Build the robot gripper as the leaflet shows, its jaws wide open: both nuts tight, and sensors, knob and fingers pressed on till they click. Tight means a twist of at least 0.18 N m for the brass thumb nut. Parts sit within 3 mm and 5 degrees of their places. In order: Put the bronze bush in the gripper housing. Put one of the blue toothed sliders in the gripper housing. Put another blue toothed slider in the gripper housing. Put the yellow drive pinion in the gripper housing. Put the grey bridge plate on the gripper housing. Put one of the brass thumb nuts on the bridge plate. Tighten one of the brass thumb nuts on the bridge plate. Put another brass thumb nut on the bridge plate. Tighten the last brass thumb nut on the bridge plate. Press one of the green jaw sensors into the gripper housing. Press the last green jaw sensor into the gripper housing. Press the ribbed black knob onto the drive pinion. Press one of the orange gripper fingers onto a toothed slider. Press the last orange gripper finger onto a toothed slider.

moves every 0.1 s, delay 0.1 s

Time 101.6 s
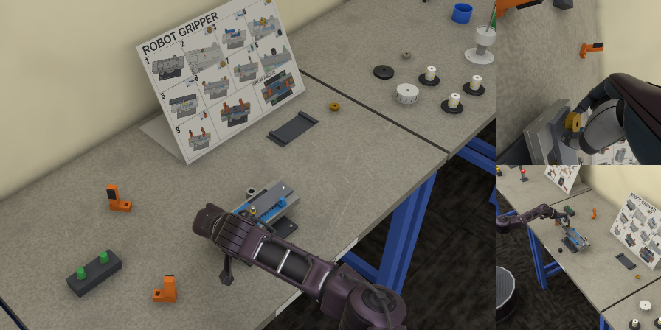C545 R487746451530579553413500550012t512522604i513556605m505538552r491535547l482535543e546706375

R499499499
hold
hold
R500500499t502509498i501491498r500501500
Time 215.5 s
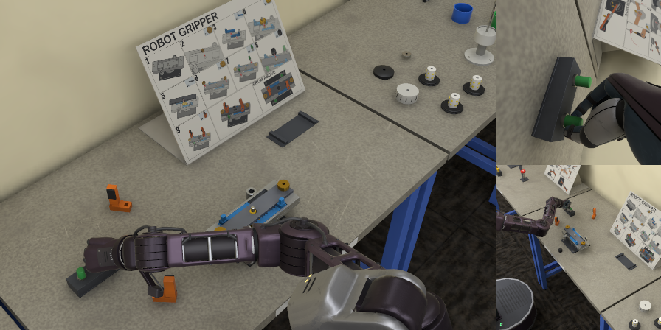C545 R430755442483571569403500476003t512529605i513551605m505537558r492534552l483533547e526723423

Rm500500497r500500498l500500498
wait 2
R500493499m500500498r500501498l500501499
R500487499
R500483499
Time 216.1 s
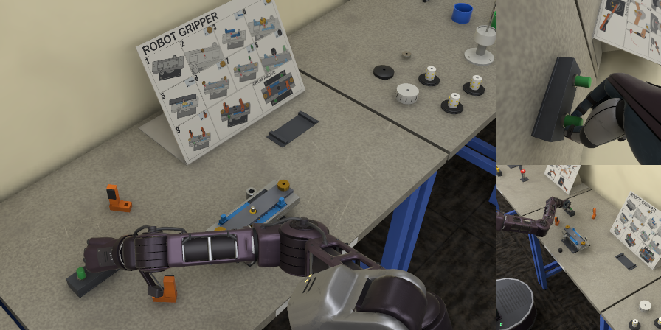C545 R430755442483571569403500476003t512529605i513551605m505537554r492534549l482533544e526723423

R500481498
R500475498m500501499r500501499l500501499
R501467499
R506458502e503476511
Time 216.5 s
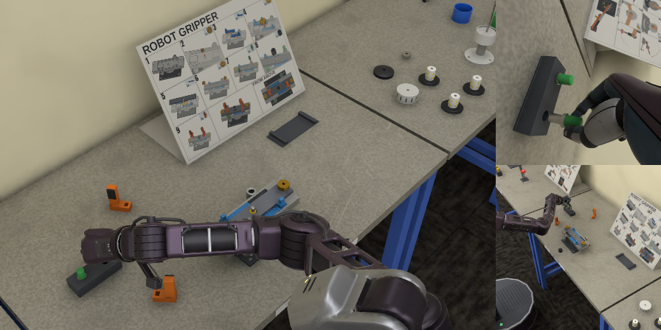C545 R430747442483571569403500476003t512529605i513551605m505537553r492535548l482534544e526719424

R514455507500499499500
R528466515500498499500
R541482523500497500500
R549495527500496500500
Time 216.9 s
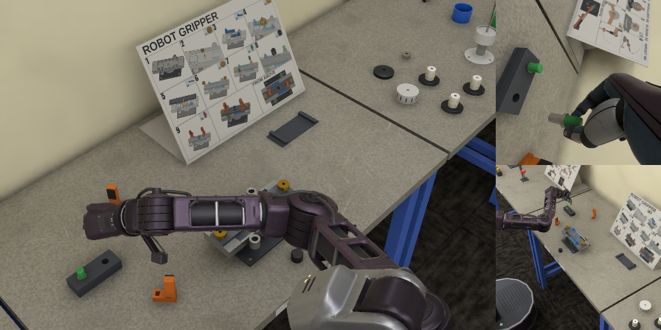C545 R435732445483571569403500475003t512529605i513551605m505538552r492535547l482535543e530711429

R551499528500496500500
R550500528500496500500
R551500528500496500500
R550499528500496500500
